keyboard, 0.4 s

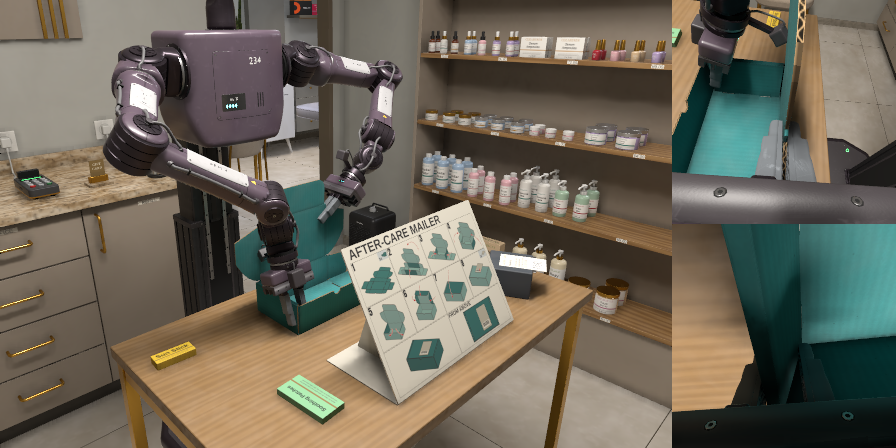R -89 617 1030, 21 96 -19, 72 -3 69, 25. L -40 463 1262, -60 58 -55, -69 -2 73, 3. Base. Camera 1454, 0 36 93, 100 0 0

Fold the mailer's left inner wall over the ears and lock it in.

R> f7 x8 L> x3
